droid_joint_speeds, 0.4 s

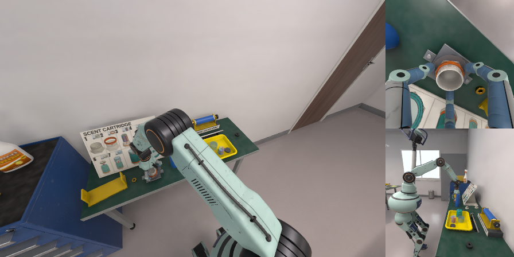R joints -20 50 83 -5 39 -66, 521 201 40, 0 0 -100, 0 100 0, 67, tips 0 -42 146, 36 21 146, -36 21 146. Torso joints 270. Base. Camera 46 170 776, 64 -35 -68, -48 -88 0

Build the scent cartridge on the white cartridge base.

[-0.01, -0.20, 0.04, 0.01, 0.16, -0.01, 0.56, 0.000, 0.008, 0.001, -0.008, -0.005, 0.001, 0.010, -0.005, 0.001, 0.000, 0.000, 0.000, 0.000]
